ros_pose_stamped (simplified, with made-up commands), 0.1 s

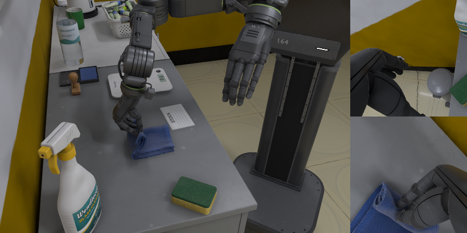R 566 -324 68, -26 28 -93, 64 -67 -38, 1, tips 12 28 105, 19 41 105, 2 43 106, -11 38 102, -24 40 92. L 589 -50 303, 0 0 -100, -100 0 0, 81, tips 13 10 103, 18 -89 104, 3 -90 105, -11 -90 102, -24 -88 86. Camera 1116 108 622, -70 -39 -59, -49 87 0
right_pose: {position: {x: 0.5662, y: -0.3240, z: 0.0676}, orientation: {x: -0.910, y: -0.366, z: 0.071, w: 0.180}}
right_gripper: {position: 0.0011}
right_thumb: {thumb_x: 0.0118, thumb_y: 0.0283, thumb_z: 0.1051}
right_index: {index_x: 0.0191, index_y: 0.0412, index_z: 0.1052}
right_middle: {middle_x: 0.0023, middle_y: 0.0428, middle_z: 0.1061}
right_ring: {ring_x: -0.0109, ring_y: 0.0379, ring_z: 0.1019}
right_little: {little_x: -0.0236, little_y: 0.0396, little_z: 0.0917}
left_pose: {position: {x: 0.5887, y: -0.0499, z: 0.3034}, orientation: {x: 0.707, y: -0.707, z: -0.001, w: 0.000}}
left_gripper: {position: 0.0806}
left_thumb: {thumb_x: 0.0127, thumb_y: 0.0103, thumb_z: 0.1033}
left_index: {index_x: 0.0177, index_y: -0.0890, index_z: 0.1043}
left_middle: {middle_x: 0.0033, middle_y: -0.0895, middle_z: 0.1052}
left_ring: {ring_x: -0.0105, ring_y: -0.0901, ring_z: 0.1021}
left_little: {little_x: -0.0236, little_y: -0.0879, little_z: 0.0857}

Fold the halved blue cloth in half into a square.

right_pose: {position: {x: 0.5672, y: -0.3248, z: 0.0666}, orientation: {x: -0.910, y: -0.366, z: 0.071, w: 0.180}}
right_gripper: {position: 0.0000}
right_thumb: {thumb_x: 0.0143, thumb_y: 0.0444, thumb_z: 0.1001}
right_index: {index_x: 0.0169, index_y: 0.0322, index_z: 0.1012}
right_middle: {middle_x: 0.0032, middle_y: 0.0377, middle_z: 0.1037}
right_ring: {ring_x: -0.0109, ring_y: 0.0377, ring_z: 0.1018}
right_little: {little_x: -0.0235, little_y: 0.0396, little_z: 0.0918}
